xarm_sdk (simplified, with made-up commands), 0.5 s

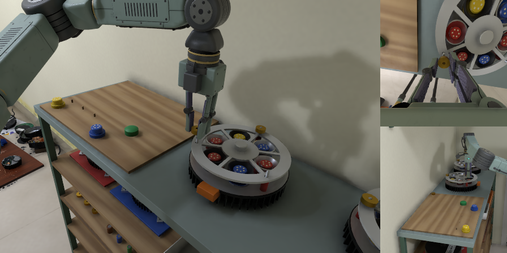R 634 -154 129, 0 1 -100, 16 -99 -1, 25. Base. Camera 208 -468 433, 68 53 -50, 64 -76 7
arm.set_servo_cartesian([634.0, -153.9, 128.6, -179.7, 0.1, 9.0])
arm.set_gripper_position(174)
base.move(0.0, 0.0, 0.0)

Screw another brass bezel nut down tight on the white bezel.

arm.set_servo_cartesian([641.8, -151.9, 119.1, -179.7, 0.0, 9.0])
arm.set_gripper_position(148)
base.move(-0.1, 0.1, 0.0)
